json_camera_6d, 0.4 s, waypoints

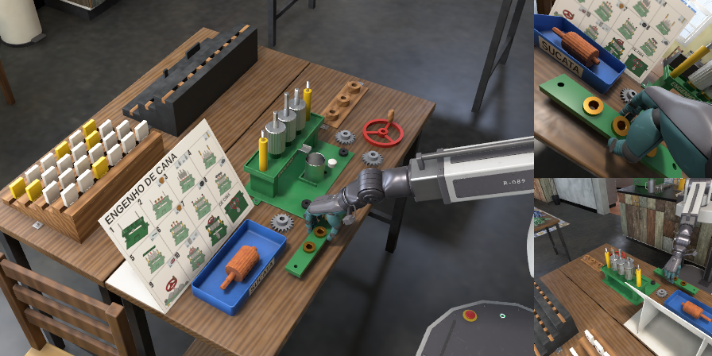R 141 145 1675, -4 77 63, -87 -34 35, 40, tips 16 18 122, 21 73 123, 3 73 123, -13 72 119, -28 69 108. Base. Camera 1324, 0 -71 -70
{"arm": {"position": [0.141, 0.145, 1.675], "rotation": [-0.485, 0.540, -0.688, -0.874, -0.336, 0.352], "gripper": 0.040, "thumb": [0.016, 0.018, 0.122], "index": [0.021, 0.073, 0.123], "middle": [0.003, 0.073, 0.123], "ring": [-0.013, 0.072, 0.119], "little": [-0.028, 0.069, 0.108]}, "base": [0.000, 0.000, 0.000]}

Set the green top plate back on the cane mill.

{"arm": {"position": [0.113, -0.007, 1.657], "rotation": [-0.477, 0.542, -0.692, -0.878, -0.330, 0.347], "gripper": 0.026, "thumb": [0.016, 0.052, 0.110], "index": [0.020, 0.054, 0.119], "middle": [0.004, 0.061, 0.120], "ring": [-0.012, 0.069, 0.119], "little": [-0.027, 0.069, 0.108]}, "base": [0.000, 0.000, 0.000]}
